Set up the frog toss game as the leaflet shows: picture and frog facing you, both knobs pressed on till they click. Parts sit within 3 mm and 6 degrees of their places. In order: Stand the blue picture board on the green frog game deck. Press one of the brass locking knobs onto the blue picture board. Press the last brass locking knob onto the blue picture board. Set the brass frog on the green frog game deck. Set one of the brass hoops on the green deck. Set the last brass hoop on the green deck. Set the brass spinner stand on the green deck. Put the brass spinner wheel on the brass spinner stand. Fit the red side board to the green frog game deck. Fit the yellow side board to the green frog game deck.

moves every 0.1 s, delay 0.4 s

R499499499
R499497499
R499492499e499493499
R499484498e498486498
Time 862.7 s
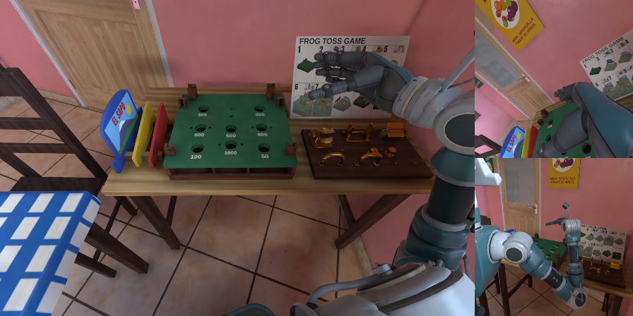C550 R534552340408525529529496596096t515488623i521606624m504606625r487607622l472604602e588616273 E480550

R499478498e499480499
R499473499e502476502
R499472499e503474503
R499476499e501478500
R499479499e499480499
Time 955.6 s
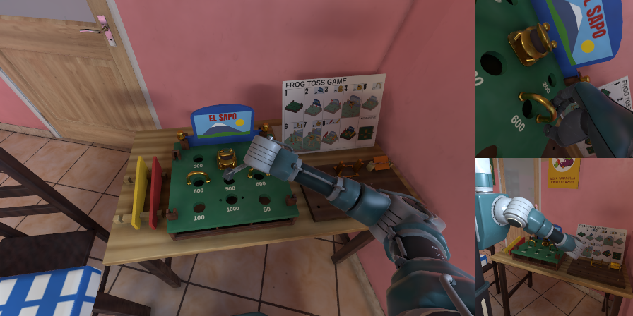C550 R521642357542590505472508596023t515528624i524566626m505566625r490541559l478540554e581605292 E492550

R498487498r500500502
R499479498500499500500t500497500i500503499m500504500r500500502l500500501
R507480500501495500500t500491500i500509499m500509500r500500502
R518487502502490499500t500486500i500514500m500514500
R528495502502486499500t500483500i500517500m500516500r500500501
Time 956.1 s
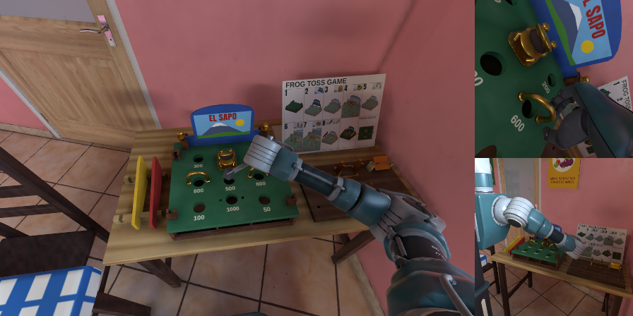C550 R521642357542590505472508596028t515525624i524568626m506568625r490540563l479539559e581604292 E492550

R533501502502483500500t500482500i500517500m500517500
R535503503502482500500t500482500i500516500m500517500
R535503503502482500500t500485499i500511500m500514500
R535503503503482500500
R535503503503482499500i500504500
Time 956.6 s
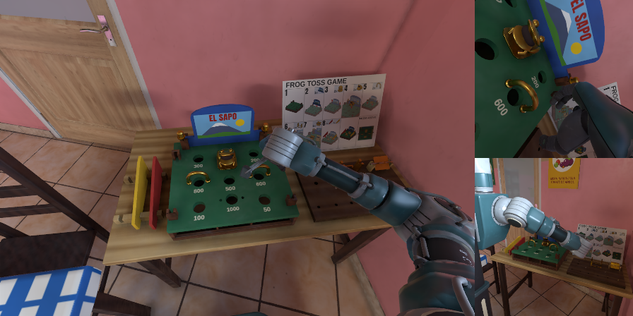C550 R530635358541590514457506590062t515509625i524586625m506586625r490540566l479539560e590599289 E492550

R536503503503482499500
R536504503502482500500
R536503504502482500500
R535502504502483500500
R533502503503484500500
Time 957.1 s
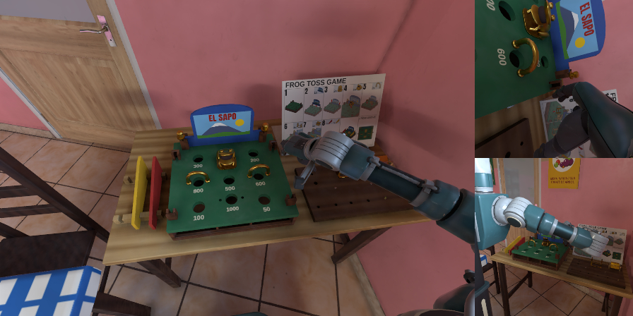C550 R549637361534589531429503570096t515491624i524602625m507602625r490540566l479539560e608585274 E492550

R530503503503485500500
R530503503502485499500
R530502503502485499500
R530502503502484500500
R532503504502483500500
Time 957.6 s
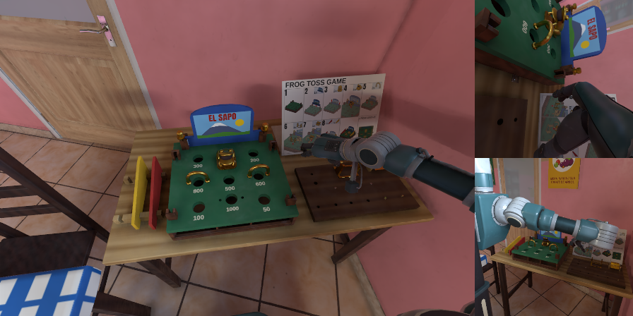C550 R568639364522587544410500544096t515491624i524603625m507602625r490540566l479539560e616571265 E492550

R534503504503482499500
R535503504503482499500e493514511
R535502505503482500500e489517517
R535503505503482499500e486518525
R528508504502485499500
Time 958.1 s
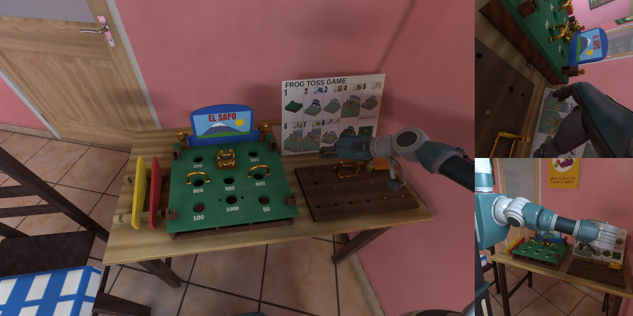C550 R585641367509585552401500517096t515491624i524603625m507602625r490540566l479539560e616571264 E492550

R516514504501491499500
R506514502
R501507500500499499500
hold
hold
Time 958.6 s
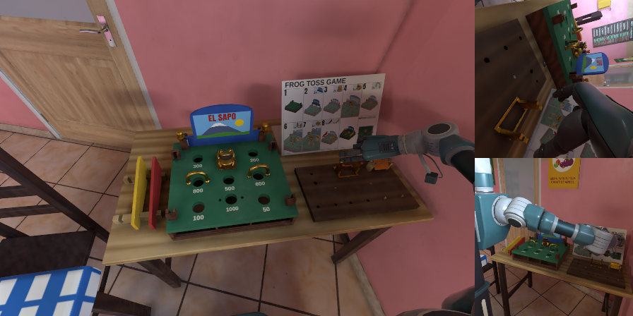C550 R602644370492582556401499486096t515491624i524603625m507602625r490540566l479539560e610579273 E492550

hold
hold
hold
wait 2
R497508499500501500500
R495517500499502500500
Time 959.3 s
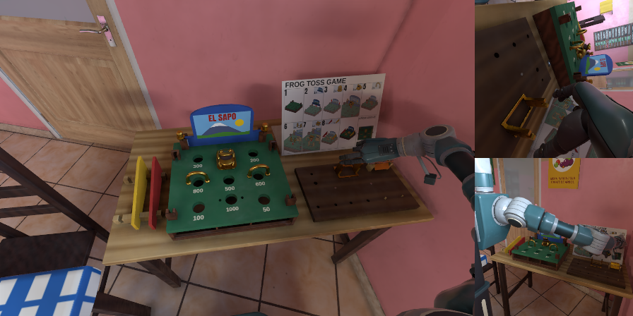C550 R603647371491582556401500484096t515491624i524603625m507602625r490540566l479539560e608582277 E492550

R495521501499502500500
R497518501
R498510500
hold
hold
R499499498t500505501i500499500m500497500
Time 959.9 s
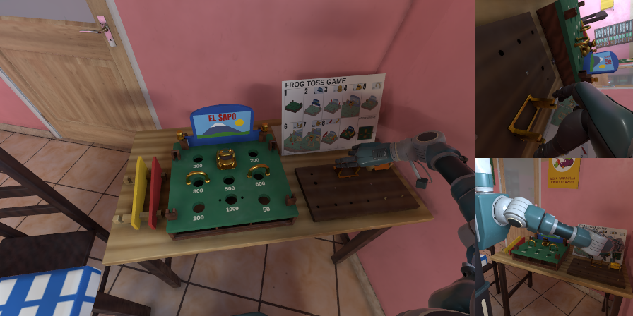C550 R602655371492583555401500487096t515491624i524603625m507602625r490540566l479539560e605585278 E492550

Rt500507501i500497500m500495500
Ri500496500m500495500
Rt500504500i500496500m500495500
Rt500503500i500496500m500495500
Rt500503500i500496500m500495500
Rt500504500i500496500m500495500
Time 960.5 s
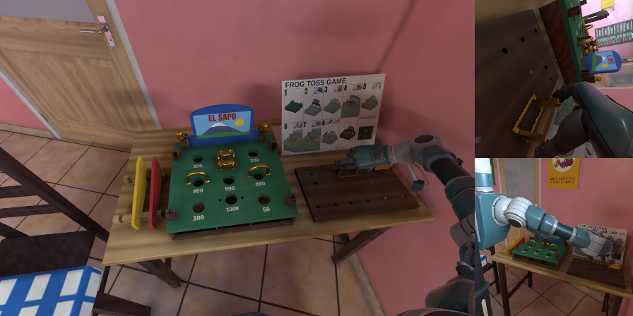C550 R602656372492583555401500487088t515496625i524600626m506599625r490540566l479539560e604587279 E492550

Rt500499500i500496500m500495500
Ri500496500m499500500
Rt500504500i500501500m500499500
Rt500513501i500499501m500496500r500500498l500500498
Rt500519501i500495501m500492500r500500497l501500497
Rt500518500i500492500m500491499r500500497
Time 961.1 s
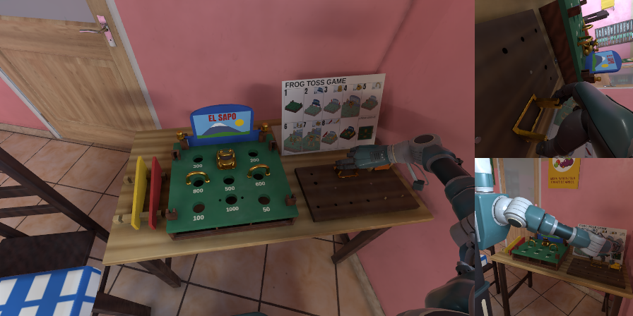C550 R602656372492583555401500487078t515500625i524593626m506592625r490540566l479539560e604587279 E492550

Rm500490499r500500497l501501497
Rr500500497
Rr500500497l500500498
Ri499493501r500500497l500500498
R499497499
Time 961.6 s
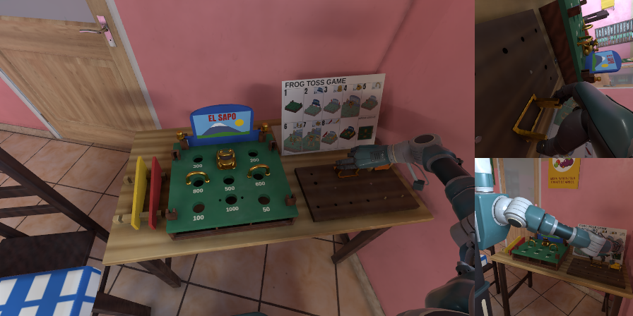C550 R602656372492583555401500487075t515502625i524592626m506592625r490540563l479539557e604587279 E492550

R499488498r500501498l500501498
R498479498
R496473497
R492472496t500517500r500501499l500501498
R482474493
R471477489e514483483
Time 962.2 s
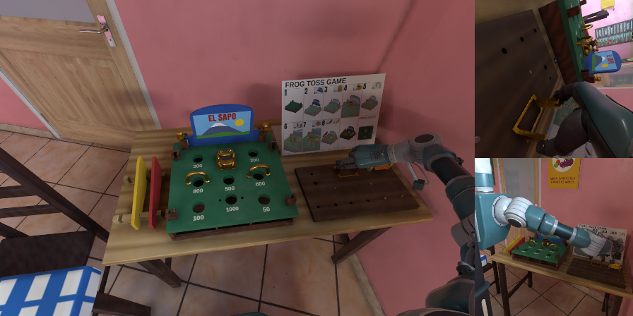C550 R602655371492583555401500487075t516502625i524592626m506592625r490540558l479540553e605586279 E492550

R461478485r499501499
R456479483
R453480482
R453482482
R453486482
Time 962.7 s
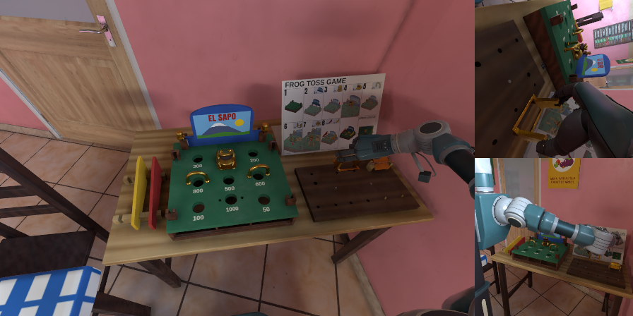C550 R595642369493583555401500487075t516502625i524592626m506592625r490542557l478542551e611578271 E492550

R452489482
R451491482
R451493483
R451496483
R451498482e497504507
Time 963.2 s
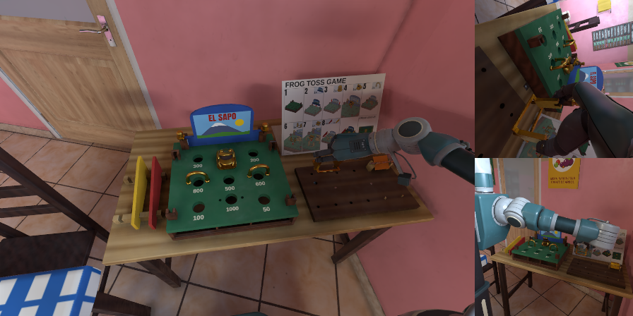C550 R571633360493583555401500487075t516502625i524592626m506592625r490542556l478542551e617570263 E492550

R450499481500500500500e495507510
R451498481e493510512
R450498481e491513515
R451497482e489516517
R451497482
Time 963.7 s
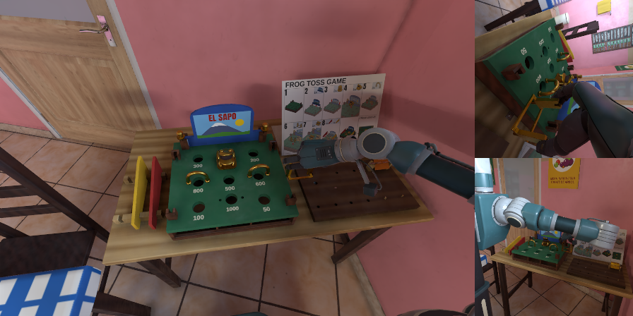C550 R544630351493583555401500487075t516502625i524592626m506592625r490542556l478542551e616570265 E492550

R451496482
R451496481
R451496482
R455498484
R463502486
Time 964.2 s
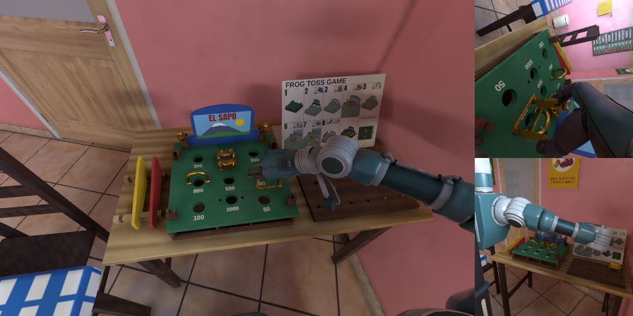C550 R518629342493583555401500487075t516502625i524592626m506592625r490542556l478542551e611579274 E492550

R478510490
R491516495
R498512498
hold
hold
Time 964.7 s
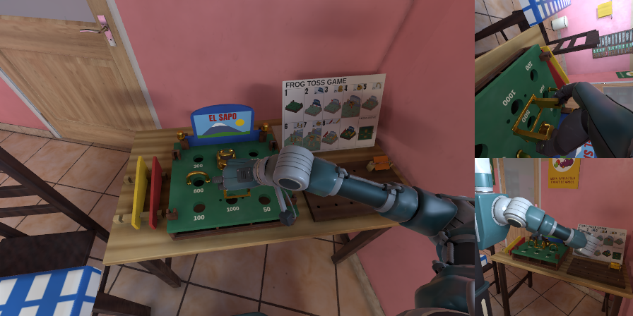C550 R494629334493583555401500487075t516502625i524592626m506592625r490542556l478542551e598593285 E492550

hold
R499499499
R499500500499499500500
R498502500498499500500
R498502499
R499503498
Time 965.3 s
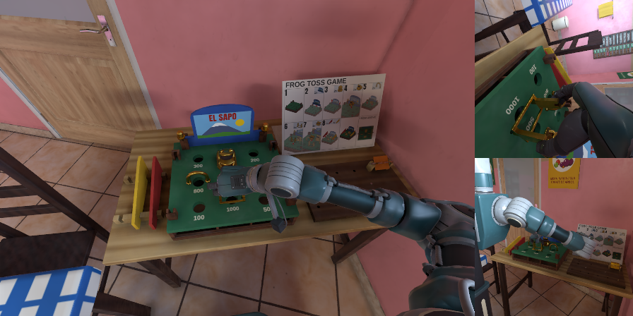C550 R492634333493583555401500487075t516502625i524592626m506592625r490542556l478542551e596596284 E492550

R500504498
R500505499
R499505499
R499505499
R499504499
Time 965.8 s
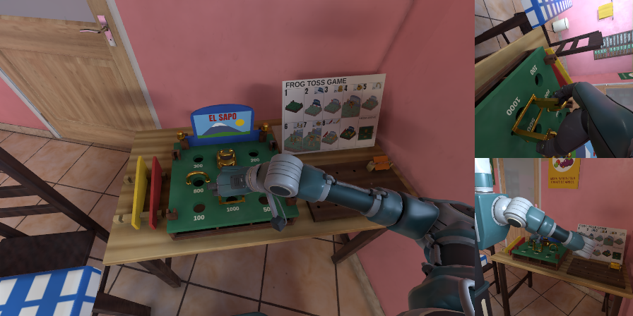C550 R492635333492584554401500486075t516502625i524592626m506592625r490542556l478542551e596596285 E492550

R499504499
R499504498
hold
hold
hold
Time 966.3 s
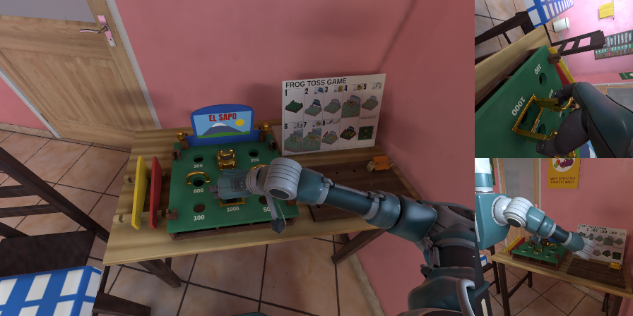C550 R492638333492584554401500486075t516502625i524592626m506592625r490542556l478542551e595597284 E492550

hold
Rt499516500i500494500m499491500
R499501499t500507500i500497500m500496500
Rt501500500i500501500m501500500
Rt500499500m500501500
R500500499t500499500i500502500m500502500
Rt500498500i500502500m500502500
Rt500497500i500503500m500503500
Rt500494500i500504500m500507500r500498503l500499501
Rt500495500i500505500r500498506l501498505
Rt500496500r500498506l500499504
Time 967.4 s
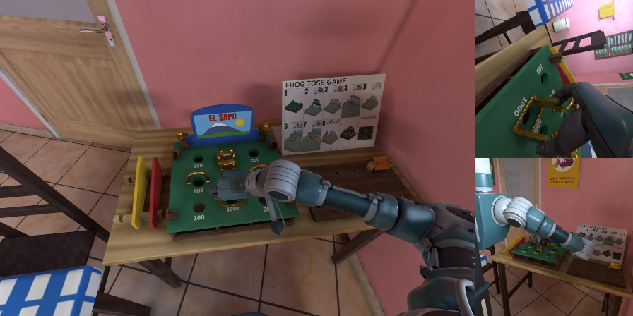C550 R492640333492584554401500486080t515500624i524594626m506594625r490542556l478542551e595598284 E492550

Ri500502500r500500503l501499506
R499493498r500500502
R499482496r500500502l501499504
R499481495r500500502e501500498
R499490497r500500502l500500501e496514491
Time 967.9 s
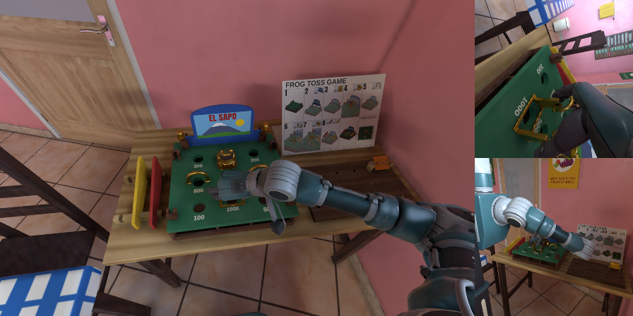C550 R492640333492584554401500486094t515492624i524601626m506601625r490540562l478540555e595598284 E492550

Rr500500502e492524486
Re490527484
Re487527483
Re485528482
Re482528482
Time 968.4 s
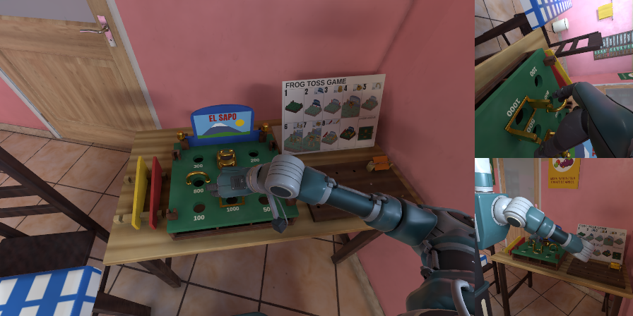C550 R492634332492584554401500486094t515492624i524601626m506601625r490540565l479539559e595600282 E492550

Re479528481
R501499499t500502500i500499500m500498500e479526481
R509493501500504502500t500507500i500493500m500492500e492514484
R521485504500508504500t500511500i500489500m500488500e509500487
R535487508499511506500t500511500i500490499m500488500e524490481
